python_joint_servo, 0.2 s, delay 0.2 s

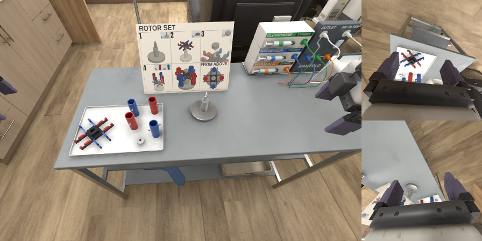R joints -26 127 31 109 -59 78 -40, 454 -362 290, 1 1 -100, -96 27 -1, 94. L joints 95 64 -83 73 91 -98 110, 560 532 219, 6 -5 -100, 98 18 5, 94. Torso joints 298. Base. Camera 231 -1 586, 57 -1 -82, -2 -100 0
right.servo_j([-0.457, 2.219, 0.538, 1.901, -1.027, 1.364, -0.706])
right.gripper.move(0.094)
left.servo_j([1.658, 1.120, -1.448, 1.276, 1.585, -1.704, 1.914])
left.gripper.move(0.094)
torso.move(0.298)
base.move(0.000, 0.000, 0.000)

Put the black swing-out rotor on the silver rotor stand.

right.servo_j([-0.459, 2.221, 0.539, 1.902, -1.025, 1.361, -0.704])
left.servo_j([1.659, 1.119, -1.448, 1.273, 1.583, -1.705, 1.910])
base.move(0.004, -0.114, -0.025)
